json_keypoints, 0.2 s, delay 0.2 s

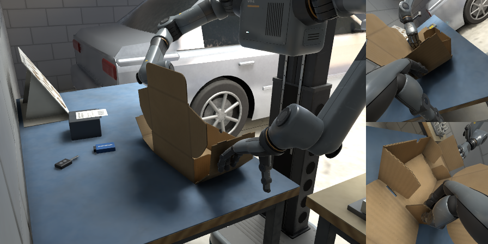R 506 -42 858, 38 -1 -92, -5 100 -4, 0, tips 15 38 123, 24 52 125, 6 52 124, -14 66 125. L 471 324 874, 1 -11 -99, -15 98 -11, 96, tips 17 13 122, 29 -106 123, 6 -106 125, -18 -107 121. Base. Camera 975 832 1306, -49 -79 -38, -85 53 -1
{"right": {"points": [460.1, -40.0, 969.2, 506.2, -51.7, 858.6, 505.2, -31.7, 857.9], "thumb": [15.2, 37.8, 123.0], "index": [23.9, 51.8, 124.8], "middle": [5.6, 51.6, 124.3], "ring": [-14.2, 66.2, 124.9]}, "left": {"points": [469.9, 337.3, 993.4, 462.3, 381.2, 867.8, 479.2, 267.2, 880.5], "thumb": [16.8, 12.6, 121.9], "index": [29.1, -106.2, 123.1], "middle": [5.6, -106.2, 124.9], "ring": [-18.0, -106.8, 120.9]}, "base": [0.0, 0.0, 0.000]}

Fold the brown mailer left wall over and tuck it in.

{"right": {"points": [461.2, -41.6, 963.8, 506.4, -54.0, 852.9, 505.3, -33.9, 852.1], "thumb": [20.6, 57.5, 115.3], "index": [22.8, 39.3, 119.6], "middle": [5.6, 44.4, 121.2], "ring": [-14.6, 66.4, 124.9]}, "left": {"points": [473.2, 294.0, 1014.3, 466.3, 331.4, 886.6, 483.2, 218.2, 905.2], "thumb": [16.8, 13.0, 122.2], "index": [29.1, -105.9, 123.0], "middle": [5.6, -107.7, 124.7], "ring": [-17.9, -107.0, 120.7]}}
